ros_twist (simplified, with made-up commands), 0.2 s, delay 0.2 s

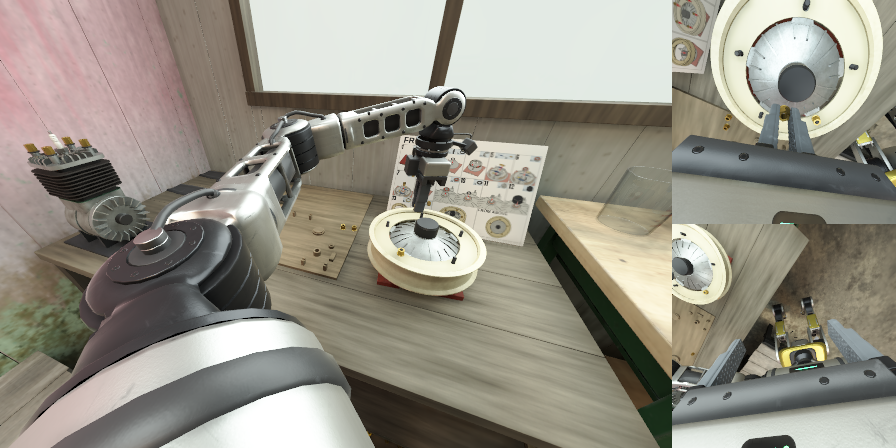R 340 25 488, 0 0 -100, 0 -100 0, 110. L 489 380 185, -1 0 -100, -54 -84 0, 13. Base. Head 60 35. Camera 85 76 450, 42 71 -57, 86 -51 0

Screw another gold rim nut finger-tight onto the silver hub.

right_twist: {linear: {x: 0.000, y: 0.000, z: 0.000}, angular: {x: 0.00, y: 0.00, z: 0.00}}
right_gripper: {position: 0.110}
left_twist: {linear: {x: 0.164, y: -0.107, z: -0.053}, angular: {x: -0.01, y: -0.01, z: 0.69}}
left_gripper: {position: 0.000}
cmd_vel: {linear: {x: 0.000, y: 0.000}, angular: {z: 0.00}}
head: {pan: 0.00, tilt: 0.00}
